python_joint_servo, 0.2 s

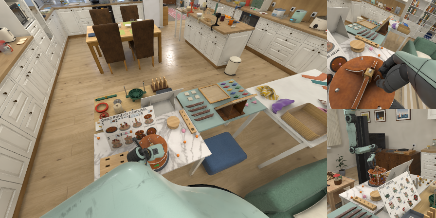R joints -87 -8 112 -36 -97 103, 223 366 188, 2 28 -96, 95 -29 -7, 4, tips 19 43 148, 30 66 150, 9 67 149, -13 51 68. Torso joints 842. Base. Head 54 50. Camera 75 62 1038, 38 52 -77, 81 -59 0
arm.servo_j([-1.519, -0.140, 1.947, -0.628, -1.686, 1.799])
arm.gripper.move(0.004)
arm.move_thumb(0.019, 0.043, 0.148)
arm.move_index(0.030, 0.066, 0.150)
arm.move_middle(0.009, 0.067, 0.149)
arm.move_ring(-0.013, 0.051, 0.068)
torso.move(0.842)
base.move(0.000, 0.000, 0.000)
head.move(0.938, 0.873)

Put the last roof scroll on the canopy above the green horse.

arm.servo_j([-1.559, -0.086, 1.873, -0.691, -1.755, 1.792])
arm.gripper.move(0.000)
arm.move_thumb(0.023, 0.070, 0.137)
arm.move_index(0.028, 0.052, 0.144)
arm.move_middle(0.007, 0.056, 0.143)
arm.move_ring(-0.013, 0.050, 0.068)
